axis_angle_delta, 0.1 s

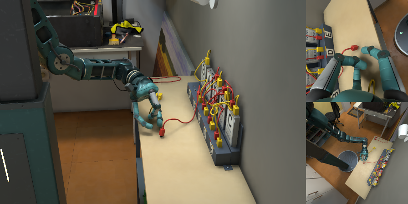R 85 -408 39, -67 -30 -68, 55 43 -72, 23, tips 0 16 118, 19 11 153, -18 11 152. Base. Camera -957 -283 688, 87 -10 -48, -11 -99 0

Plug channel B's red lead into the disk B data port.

position: -0.1 -0.3 -0.3; rotation: 0.15 0.87 0.47 9.6; gripper: 2.3; thumb: 0.1 0.0 0.0; index: 0.0 0.0 0.0; middle: 0.0 0.0 -0.1
base: 0.0 0.0 0.0
